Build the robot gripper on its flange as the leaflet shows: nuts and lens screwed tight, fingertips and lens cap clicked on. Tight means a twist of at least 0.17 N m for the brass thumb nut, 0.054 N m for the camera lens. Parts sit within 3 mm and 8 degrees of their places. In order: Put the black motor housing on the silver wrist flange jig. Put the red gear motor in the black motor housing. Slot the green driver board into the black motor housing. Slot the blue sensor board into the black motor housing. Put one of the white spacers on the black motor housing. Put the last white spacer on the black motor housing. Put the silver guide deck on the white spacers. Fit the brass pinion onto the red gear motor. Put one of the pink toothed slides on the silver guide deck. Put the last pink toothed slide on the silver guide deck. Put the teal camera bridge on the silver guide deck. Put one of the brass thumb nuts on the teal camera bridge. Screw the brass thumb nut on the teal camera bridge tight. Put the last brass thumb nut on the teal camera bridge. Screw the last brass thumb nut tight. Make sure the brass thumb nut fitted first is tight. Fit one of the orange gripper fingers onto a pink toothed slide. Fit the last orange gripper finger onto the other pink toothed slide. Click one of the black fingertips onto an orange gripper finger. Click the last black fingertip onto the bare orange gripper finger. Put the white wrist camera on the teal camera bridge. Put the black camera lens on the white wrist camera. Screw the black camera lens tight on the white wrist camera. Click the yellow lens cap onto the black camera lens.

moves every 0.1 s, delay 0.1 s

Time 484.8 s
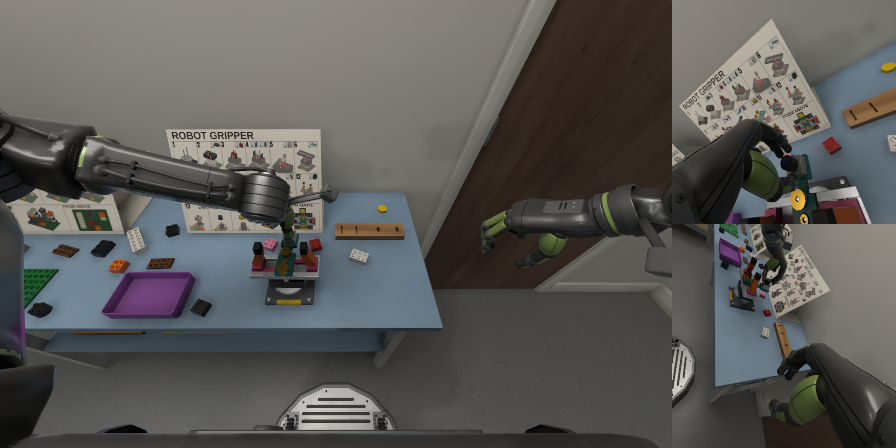C550 R576592306500600501424499565037t515521624i524573626m506573625r490540566l479539560e633552227 L472609338500600500541500409031t515476624i524430626m506430625r490460566l479461560e414534303 E500549

L499499498500464501500e531505513
L499500498499481501500
hold
hold
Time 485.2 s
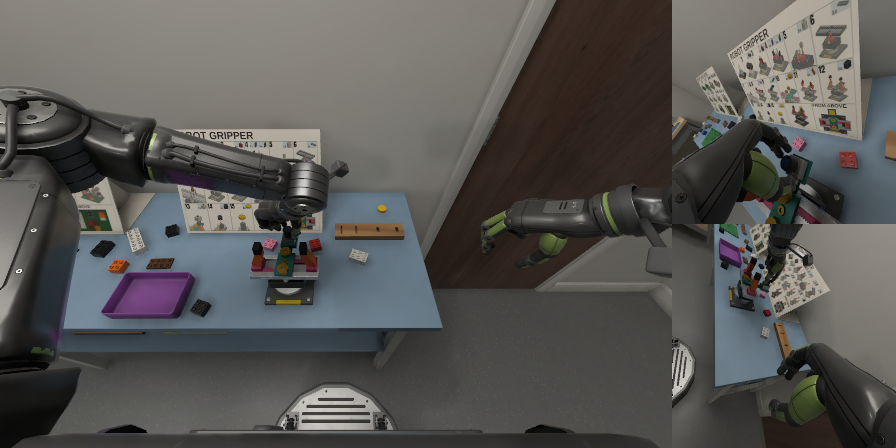C550 R575592306500600501424499565037t515521624i524573626m506573625r490540566l479539560e632552226 L472609338499600500575501434031t515476624i524430626m506430625r490460566l479461560e421535306 E500549

L499499498500500500500
hold
hold
Lt500496500i500507499m500505500
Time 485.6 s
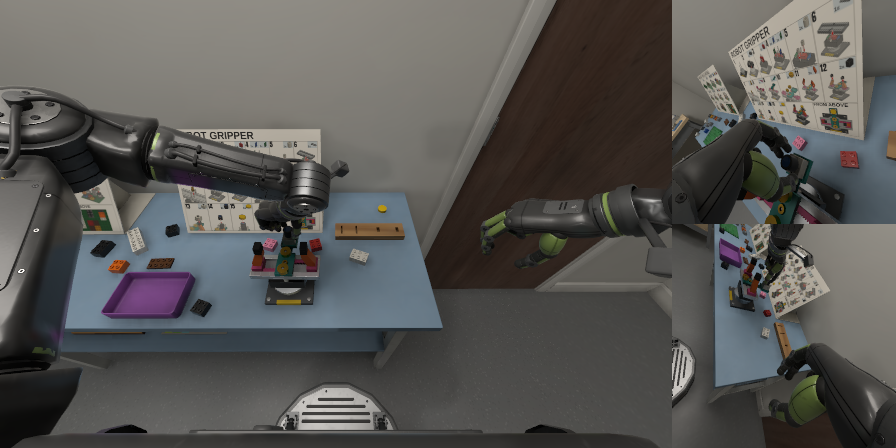C550 R575592306500600501424499565037t515521624i524573626m506573625r490540566l479539560e633552226 L473609337499600500575501434031t515476624i524430626m506430625r490460566l479461560e421535306 E500549

L499499500
Lm500505500
Lt500497500m500503500
Lt500496499i499502500m500503499l500500499
Lt502481494i498510497m500509496r500500498l500500498
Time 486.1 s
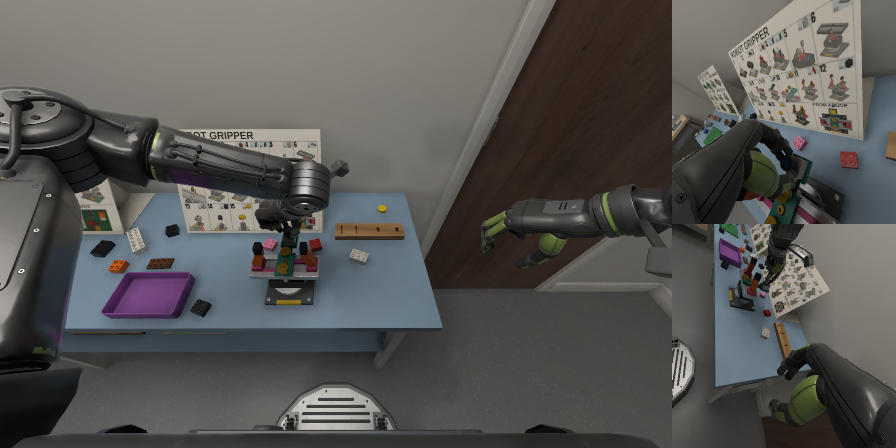C550 R575592306500600501424499565037t515521624i524573626m506573625r490540566l479539560e633552226 L473609338499600500575501434020t515472624i524436625m506436625r490460566l479461560e421535306 E500549

Lt503475491i498514496m500512495r500500497l501500497
Lt502481494i498511497m500509497
Lt501483495r500500497l501499497
Lt501485495i498509497m499507497r500500497
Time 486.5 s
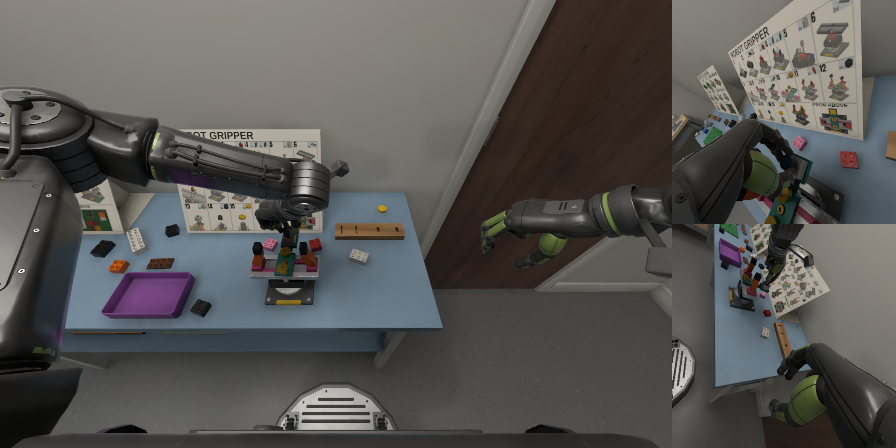C550 R575592306500600501424499565037t515521624i524573626m506573625r490540566l479539560e633552226 L473609338499600500575501434015t515468623i524438625m506439625r491460563l479460557e421535306 E500549

L499499499500506500500t501488497i499507498m500505498l500500498
L499500499500526500500t501492498i500505499m500503499r500500497l500500498
L498500499500545499500t500495499i500504499m500502499l500500498e464494484
L498500498500553499500t500496499i500503499m500501500r499499497l500499498
